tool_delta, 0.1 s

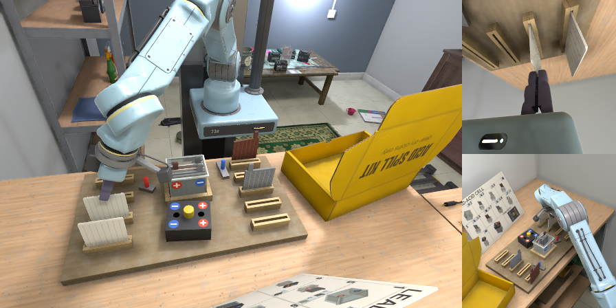R -209 397 344, -35 93 -13, 25 -4 -97, 2. Camera 513, 5 63 77, 100 -8 0

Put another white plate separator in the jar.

R490500467500500500498
